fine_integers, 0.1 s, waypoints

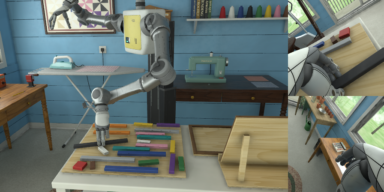R 496 -330 548, 0 0 -100, 100 0 0, 104, tips 9 -10 133, 25 112 135, 7 113 135, -11 113 131. L 561 417 24, 0 0 -100, -35 -94 0, 22, tips 16 -32 134, 25 -70 135, 7 -71 135, -11 -44 66. Base. Camera 947 1423 604, -51 -80 -31, -84 54 -2
49598,-32970,54767,22210,22179,-31,10370,876,-996,13308,2490,11225,13492,653,11268,13534,-1138,11308,13135,56150,41742,2360,30903,-5649,38,2239,1550,-3164,13353,2533,-6986,13525,662,-7060,13501,-1112,-4391,6628,0,0,0

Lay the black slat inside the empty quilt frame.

49588,-32982,54748,22206,22173,-15,10370,877,-993,13308,2491,11222,13493,654,11267,13535,-1140,11306,13135,56093,41722,2264,30861,-5674,46,2844,1521,-2801,13377,2537,-7240,13527,660,-7157,13555,-1112,-4390,7097,-8,-21,-5
